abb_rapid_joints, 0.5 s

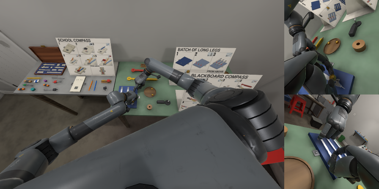R joints 25 39 -32 78 91 -74 -83, 515 -181 24, -2 14 -99, -12 98 15, 0, tips 35 77 94, 29 107 121, 6 40 65, -13 37 60. L joints 31 31 -75 105 25 -47 21, 413 -81 33, 0 1 -100, -45 89 1, 2, tips 16 -33 107, 25 -58 109, 6 -45 63, -14 -43 57. Torso joints 740. Base. Head -24 61. Camera 110 -26 696, 44 -19 -88, -40 -92 0
T_ROB_R: MoveAbsJ [25.0,38.6,-31.9,78.2,91.4,-74.1,-83.2], vmax, fine, tool0;
T_ROB_R: g_MoveTo 0.0;
T_ROB_R: Set_thumb [35.4,77.2,94.5];
T_ROB_R: Set_index [29.3,107.5,121.3];
T_ROB_R: Set_middle [5.6,40.1,64.8];
T_ROB_R: Set_ring [-13.0,37.3,59.6];
T_ROB_L: MoveAbsJ [30.8,30.6,-74.7,104.7,24.8,-47.2,20.6], vmax, fine, tool0;
T_ROB_L: g_MoveTo 2.4;
T_ROB_L: Set_thumb [16.4,-32.5,107.2];
T_ROB_L: Set_index [24.9,-57.7,108.8];
T_ROB_L: Set_middle [5.6,-45.2,63.5];
T_ROB_L: Set_ring [-13.5,-42.7,57.0];
Set_torso [739.6];
Set_base [0.0,0.0,0.0];
Set_head [-23.7,61.5];

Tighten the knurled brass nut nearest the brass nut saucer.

T_ROB_R: MoveAbsJ [22.1,42.1,-30.2,88.6,89.3,-71.9,-72.4], vmax, fine, tool0;
T_ROB_R: g_MoveTo 0.3;
T_ROB_R: Set_thumb [35.3,77.1,94.5];
T_ROB_R: Set_index [30.2,109.1,120.8];
T_ROB_R: Set_middle [5.6,40.2,64.7];
T_ROB_R: Set_ring [-12.8,37.4,59.5];
T_ROB_L: MoveAbsJ [35.5,40.1,-72.4,110.4,34.5,-43.0,11.5], vmax, fine, tool0;
T_ROB_L: g_MoveTo 0.0;
T_ROB_L: Set_thumb [17.9,-38.1,105.2];
T_ROB_L: Set_index [24.4,-52.3,105.8];
T_ROB_L: Set_middle [5.6,-45.3,63.5];
T_ROB_L: Set_ring [-13.4,-42.6,57.3];
Set_base [0.0,0.1,0.0];
